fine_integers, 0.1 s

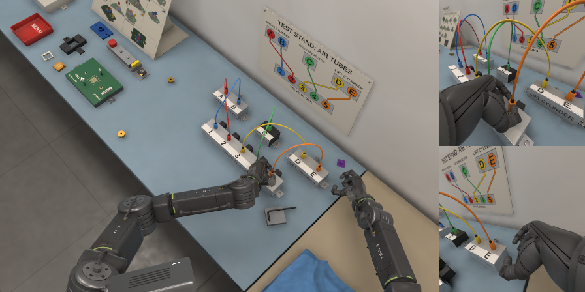R 687 -172 85, 15 75 -64, 98 -19 0, 17, tips 14 19 90, 14 59 91, 5 37 62, -8 34 55, -18 33 50. L 640 15 61, 43 -54 -72, -78 -63 1, 3, tips 15 -28 90, 16 -49 91, 5 -38 54, -9 -35 48, -19 -35 44. Base. Camera 34 -106 1235, 46 23 -86, 44 -90 -1
68676,-17169,8505,-18818,-15548,-8815,1652,1432,1885,9020,1420,5923,9118,503,3671,6229,-846,3413,5545,-1804,3293,5007,64040,1504,6073,23859,-11296,9598,277,1509,-2823,9021,1552,-4943,9127,540,-3779,5439,-855,-3543,4846,-1854,-3462,4405,0,0,0

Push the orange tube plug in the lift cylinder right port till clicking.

68667,-17147,8511,-18817,-15551,-8817,1689,1503,1808,8988,1447,5920,9107,491,3665,6206,-840,3418,5487,-1775,3287,4994,64016,1477,5689,23858,-11292,9604,0,1488,-3168,8903,1548,-4627,8998,541,-3746,5393,-872,-3577,4776,-1828,-3464,4413,-11,29,0
